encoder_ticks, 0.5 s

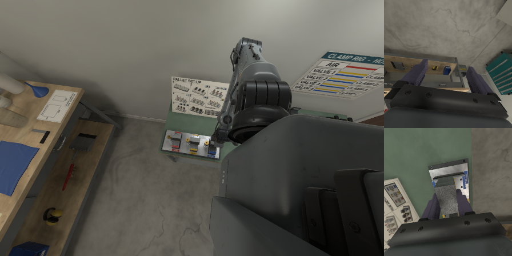R joints -8 75 -77 133 -8 -62 93, 50 -293 189, 0 -7 -100, -1 100 -7, 40. L joints -20 -6 22 130 21 -84 -38, 336 424 305, 36 22 -91, -14 97 18, 94. Torso joints 741. Base. Head -80 69. Camera 169 -55 998, 6 -36 -93, -98 -17 0
1954,2904,1170,3561,1953,1348,3107,40,1822,1975,2297,3527,2289,1089,1617,94,741,0,0,2048,1137,2831

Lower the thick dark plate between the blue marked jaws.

1977,2871,1139,3507,1974,1368,3088,30,1822,1975,2296,3526,2289,1090,1617,94,741,0,0,2048,1137,2830
